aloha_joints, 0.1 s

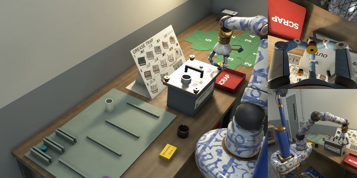R joints 85 40 49 84 -32 70 -112, 362 -415 185, -1 0 -100, 17 99 0, 23, tips 0 -22 131, 17 9 132, -16 9 131. Torso joints 577. Base. Camera -135 978 1057, 50 -64 -59, -79 -61 -1
[1.489, 0.705, 0.864, 1.473, -0.561, 1.226, -1.950, 0.16, 0.000, -0.022, 0.131, 0.017, 0.009, 0.132, -0.016, 0.009, 0.131, 0.577, 0.000, 0.000, 0.000]

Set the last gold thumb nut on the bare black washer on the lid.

[1.488, 0.711, 0.859, 1.481, -0.565, 1.214, -1.947, 0.05, 0.000, -0.014, 0.127, 0.005, 0.002, 0.124, -0.005, 0.004, 0.125, 0.577, 0.000, 0.000, 0.000]
